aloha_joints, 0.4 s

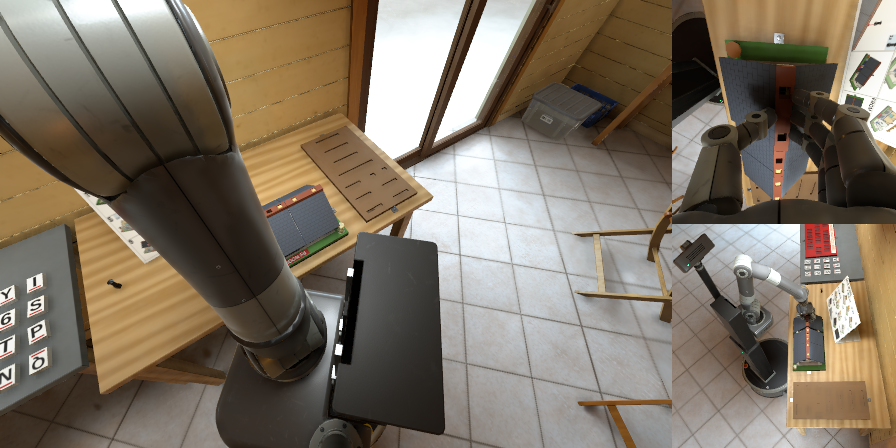R joints 47 3 1 135 -12 44 -11, 319 -269 185, 6 -6 -100, 69 -72 8, 16, tips 0 -21 175, 30 18 178, 0 17 179, -30 18 178. Torso joints 768. Base. Head -80 57. Camera -48 87 811, 9 -54 -83, -99 -17 0
[0.812, 0.044, 0.009, 2.359, -0.202, 0.760, -0.185, 0.10, 0.000, -0.021, 0.175, 0.030, 0.018, 0.178, 0.000, 0.017, 0.179, -0.030, 0.018, 0.178, 0.768, 0.000, 0.000, 0.000, -1.401, 0.988]

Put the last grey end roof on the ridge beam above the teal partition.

[0.814, 0.078, 0.006, 2.364, -0.183, 0.723, -0.185, 0.00, 0.000, 0.004, 0.163, 0.030, 0.004, 0.172, 0.000, 0.001, 0.172, -0.030, 0.004, 0.173, 0.768, 0.000, 0.000, 0.000, -1.401, 0.988]
